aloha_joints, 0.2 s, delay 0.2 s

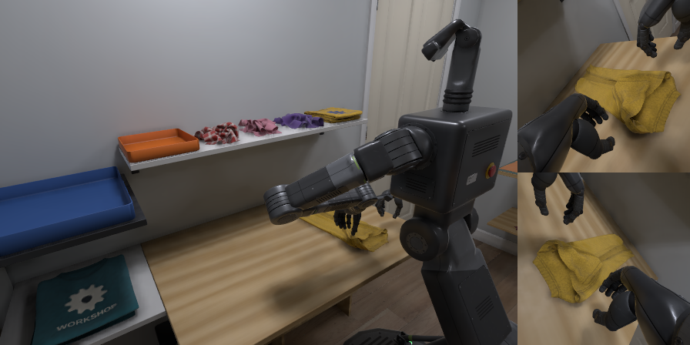R joints 32 61 -87 141 2 -62 65, 238 -145 868, 0 0 -100, 88 48 0, 33, tips 15 23 124, 21 71 125, 4 71 125, -12 71 122, -28 73 109. L joints 51 44 -106 140 3 -79 82, 243 85 878, 0 0 -100, -92 40 0, 33, tips 15 -23 124, 21 -71 126, 4 -71 126, -13 -72 122, -28 -74 109. Torso joints 388. Base. Camera -411 877 1493, 80 -48 -35, -53 -85 -5
[0.891, 0.776, -1.842, 2.436, 0.044, -1.381, 1.436, 0.34, 0.015, -0.023, 0.124, 0.021, -0.071, 0.126, 0.004, -0.071, 0.126, -0.013, -0.072, 0.122, -0.028, -0.074, 0.109, 0.565, 1.073, -1.524, 2.453, 0.028, -1.086, 1.128, 0.34, 0.015, 0.023, 0.124, 0.021, 0.071, 0.125, 0.004, 0.071, 0.125, -0.012, 0.071, 0.122, -0.028, 0.073, 0.109, 0.388, 0.000, 0.000, 0.000]

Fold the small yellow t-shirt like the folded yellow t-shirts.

[0.758, 0.637, -1.878, 2.314, -0.091, -1.433, 1.493, 0.35, 0.015, -0.023, 0.124, 0.021, -0.071, 0.126, 0.004, -0.071, 0.126, -0.013, -0.072, 0.122, -0.028, -0.073, 0.109, 0.479, 0.931, -1.569, 2.348, -0.116, -1.138, 1.199, 0.35, 0.015, 0.023, 0.124, 0.021, 0.071, 0.125, 0.004, 0.071, 0.125, -0.012, 0.071, 0.122, -0.028, 0.073, 0.109, 0.388, 0.000, 0.000, 0.000]
